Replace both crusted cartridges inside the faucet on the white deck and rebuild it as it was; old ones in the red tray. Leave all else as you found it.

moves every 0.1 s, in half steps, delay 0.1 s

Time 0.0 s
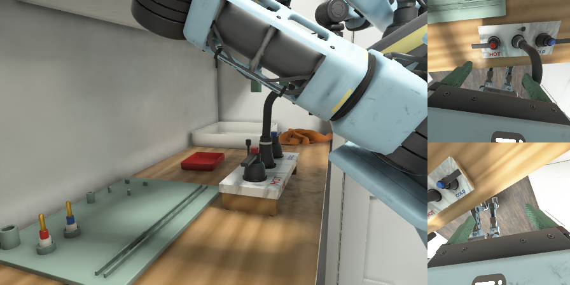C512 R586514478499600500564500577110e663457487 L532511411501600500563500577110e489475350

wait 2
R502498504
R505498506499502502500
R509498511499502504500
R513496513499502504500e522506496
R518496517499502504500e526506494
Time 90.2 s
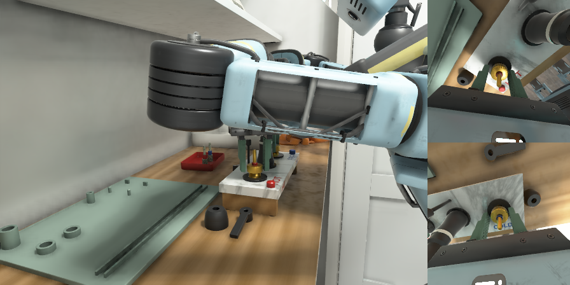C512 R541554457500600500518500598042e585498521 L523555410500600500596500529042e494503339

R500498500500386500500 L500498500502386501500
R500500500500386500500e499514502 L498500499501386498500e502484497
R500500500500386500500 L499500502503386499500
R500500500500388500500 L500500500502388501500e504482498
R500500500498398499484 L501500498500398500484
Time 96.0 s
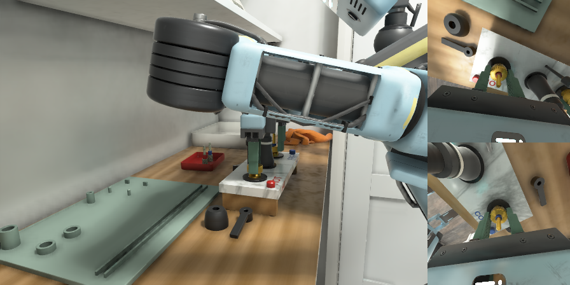C512 R541554457500600500440500580034e584503521 L523555410500600500544500590034e494500339

R500500500500614500500 L498500499498612499500
R500502500500614500500 L498500499500614500500e499512502
R500502500502614501500 L498500499499614502500
R501502498502614501500e502484497 L498500499497614501500
R501502498500606500500 L498500499497606501500
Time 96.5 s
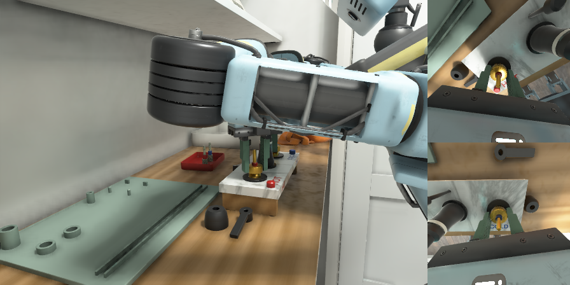C512 R541554457500600500540500592034e585498521 L523555410500600500600500507034e493504339

R501500498500566500500 L498500499499566502500
L498500499500526500500
hold
hold
R499500497500478500510 L498500499500478500510
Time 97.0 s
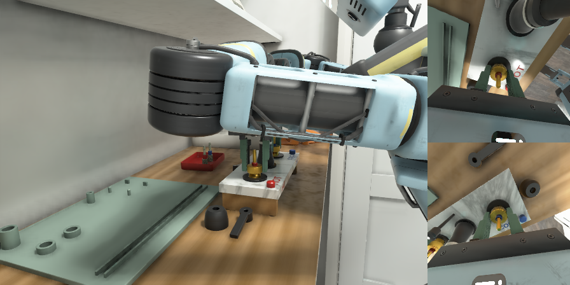C512 R541554458500600500565500576034e585497521 L523555410500600500597500477034e493506339

R499500497501452498508e497500498 L498500499500452500508e498486499
R500500500501424498500 L498500499502422501500
R500500500498400499500 L500500500502398501500
R500502500498388499500e498518503 L502500501500388500500e501486498
R499500502500388500500 L502500501500388500500
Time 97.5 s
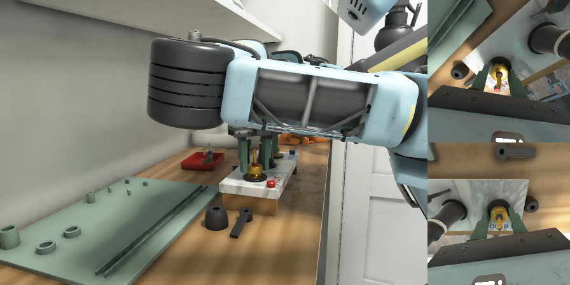C512 R541554457500600500497500600042e584500521 L523555410500600500588500548042e494503339

R500500500500386500500 L500500500502388501500e504480498
R500500500498386499500 L500500500502386501500
R500500500498388499500e497512501 L500500500503386499500e505480496
R500500500500398500484 L500500500503398499484
R500500500500454500500 L501500498500456500500
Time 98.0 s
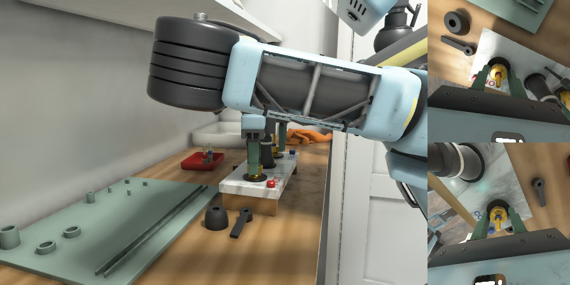C512 R541554457500600500414500550036e584504521 L523555410500600500505500600035e495498338

R500500500500520500500 L500500500498520499500
R499500502502572501500 L500500500498572499500
R499500502502600501500e504482498 L500500500498600499500e496514502
R500500500502612501500 L500500500497612501500
R500500500502614501490 L500500500499612502500e498512503
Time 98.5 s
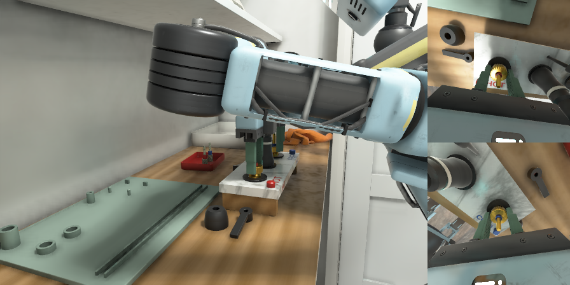C512 R541554457500600500468500595034e584502521 L523555410500600500569500572034e494501338

R500500500502612501500 L500500500497612501500
R500500500502614501500e504480498 L500500500497614501500
R500500500502614501500 L500500500499614502500
R500500500502604501510 L500500500499604502510e497512501
R500500500501546498508 L498500499499546502508
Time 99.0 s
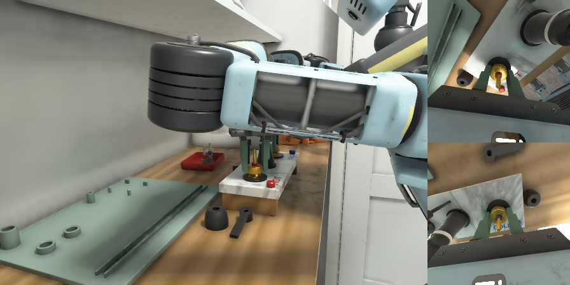C512 R541554457500600500555500583036e585498521 L523555410500600500599500489038e493505339

R500500500501480498500 L498500499500480500500
R500500500500428500500e497508501 L500500500500430500500e504486498
R500500500500400500500 L500500500500400500500
R500500500500390500500e497510501 L502500501502388501500
R498500499500388500500 L500500500502388501500
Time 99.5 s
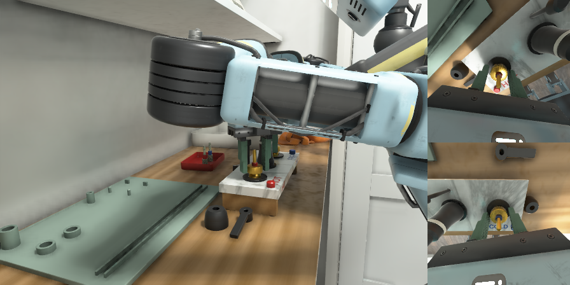C512 R541554457500600500498500600042e584500521 L523555410500600500587500548042e494503339

R500500500500386500500 L501500498502388501500e504482501
R500500500498386499500 L500500500503386499500
R500500500498388499500 L500500500501388498500e505478496
R500500500500398500484 L500500500501398498484
R500500500500454500500 L500498500500454500500
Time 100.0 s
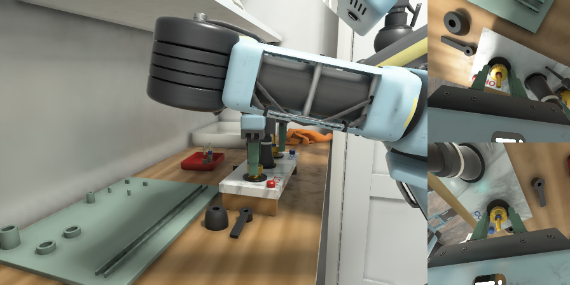C512 R541554457500600500411500546034e584505521 L523555410500600500501500600035e495498338

R500500500500518500500e499494497 L500500500500518500500
R499500502500572500500 L500500500500572500500
R499500502502602501500 L500500500499600502500
R499500502502612501500e502480497 L500500500499610502500e498512503
R500500500502614501490 L500500500498614499500
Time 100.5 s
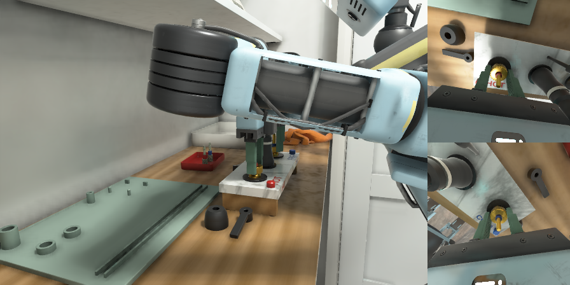C512 R541554457500600500458500591034e584502521 L523555410500600500562500579034e494501338

R500500500502612501500 L500500500497612501490
R500500500502612501500e502482497 L500500500497612501500e496516502
R500500500502614501500 L500500500497614501500
R500500500503606499500e501482496 L500500500497606501500e498510503
R500500500501566498500 L500500500500566500500
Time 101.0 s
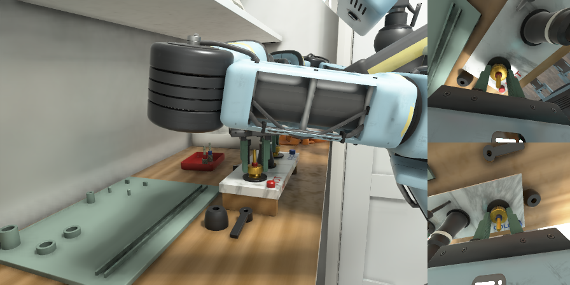C512 R541554458500600500561500579034e585498521 L523555410500600500598500482034e493505339

R501500498501524498500 L500500500500524500500
hold
hold
R500500500500478500510 L500500500500480500510
R500500500500452500508 L500500500500454500508
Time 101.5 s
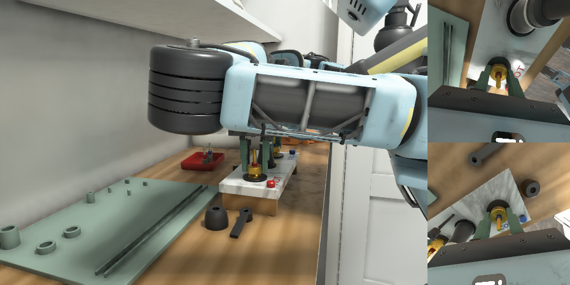C512 R541554457500600499560501580040e585498521 L523555410500600500599500483035e493506339

R500500500501424498500e496506499 L500500500502424501500e504484498
R500500500501400498500 L500500500502400501500
R500500500500390500500 L500500500502390501500
R500502500500388500500e496514502 L500500500501388498500e503486495
R500500500500386500500 L500500500501386498500
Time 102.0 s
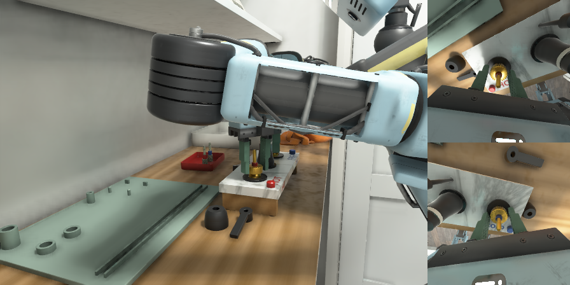C512 R541555458500600500477500597042e584501521 L523555410500600500576500565042e494502339

R500500500498386499500 L498498499502384501500
R500500500498386499500e497514501 L500500500502386501500e504482501
R499500502500398500484 L500500500502398501484
R500500500500454500500 L500500500500454500500
R500500500502518501500 L500500500500520500500
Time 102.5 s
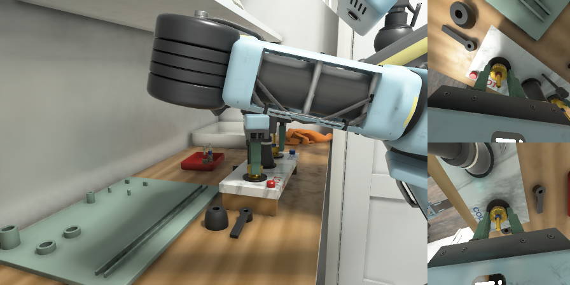C512 R541554457500600500412500547034e584505521 L523555410499600500501500600034e495498339

R497500501502572501500 L500500500498572499500e497510498
R497500501502600501500e503484499 L500500500498600499500
R497500501502612501500 L500500500498610499500
R497500501502614501500e502480497 L500500500498612499490
R497500501502614501500 L500500500497614501500
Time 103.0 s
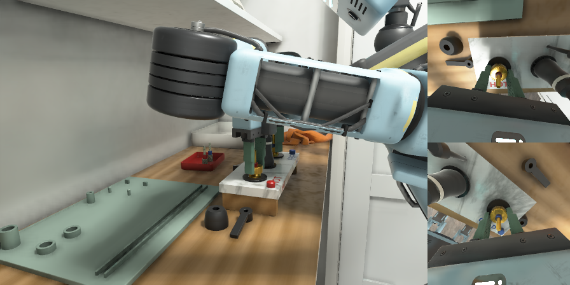C512 R541554457501600500478500598034e584501521 L523555410500600500577500564034e494502339

R497500501502614501500 L500500500497612501500e498510503
R499500502502616501500e504484498 L500500500497614501500
R500500500502604501510 L500500500499604502510
R498500499502546501508 L500500500499546502508
R500500500502482501500 L498500499500480500500
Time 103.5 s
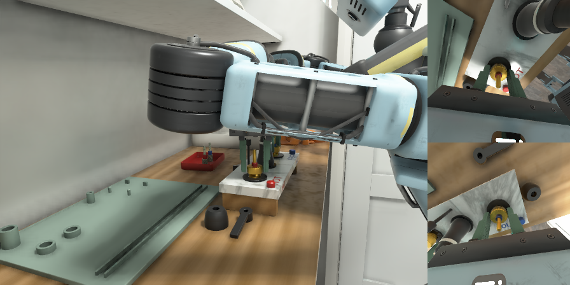C512 R541554457500600500556500583042e585498521 L523555410500600500599500488042e493505339

R500502500500430500500e499504502 L500500500500428500500e504488498
R500500500500400500500 L500500500500400500500
R500500500500388500500 L500500500500388500500
R500500500498386499500e498516503 L500500500502386501500e504482501
R499500502498386499500 L500502500502388501500
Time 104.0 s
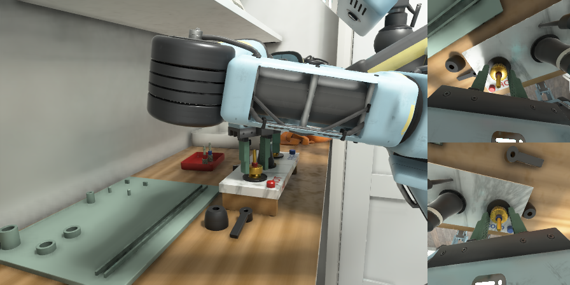C512 R541555457500600500476500597042e584501521 L523555410500600500575500566042e494502339

R500500500500388500500 L500500500502388501500e504482501
R500502500500388500500 L500500500501386498500
R500500500500398500484e497510501 L500498500503398499484e505480496
R500500500500454500500 L500500500500456500500
R500498500500520500500 L500500500500520500500
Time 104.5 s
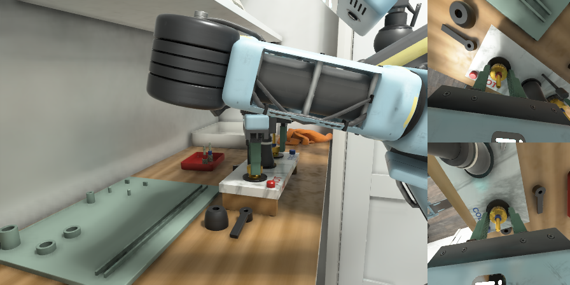C512 R541555457500600500412500547034e584504521 L523555410500600500501500600034e495498338

R497500501500572500500 L500500500500572500500
R497500501500600500500e504484501 L500500500498600499500
R499500502502612501500 L500500500498612499500
R499500502502616501500 L500500500497612501500
R499500502502616501500e502482497 L500500500499612502500e499510502
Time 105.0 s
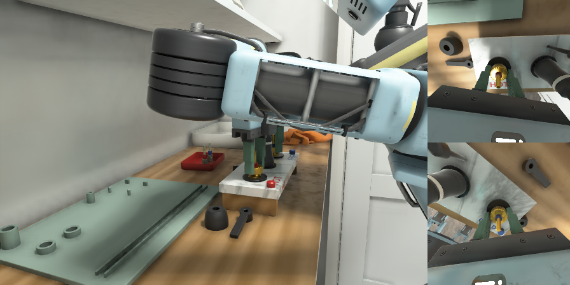C512 R541555457500600500477500597034e584502521 L523555410500600500576500565034e494503339

R499500502502614501500 L501500498497614501500
R499500502502614501500 L501500498497614501500
R500500500503606499500e501482496 L498500499497606501500e498512503
R500500500503566499500 L498500499499566502500
R498500499503524499500 L498500499500524500500
